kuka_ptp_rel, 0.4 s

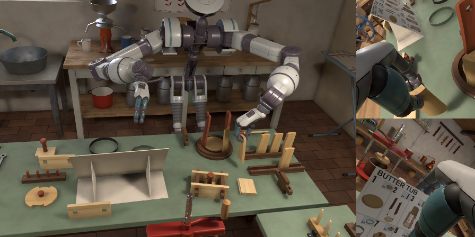R joints 66 65 -31 115 32 -70 47, 777 -431 313, 39 -13 -91, 90 -15 40, 119, tips 21 -14 152, 30 130 154, 6 130 155. L joints 115 33 -99 74 119 -58 -50, 837 76 201, 1 4 -100, -15 99 4, 8, tips 21 -42 153, 34 -70 155, 9 -71 155. Torso joints 479. Base. Camera 2053 -515 1121, -83 17 -54, 17 98 5

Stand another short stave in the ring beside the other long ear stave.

L: PTP_REL {A1 -2.01, A2 -5.34, A3 3.88, A4 -6.14, A5 3.83, A6 -14.58, A7 -21.68}
L: GRIP(0.0)
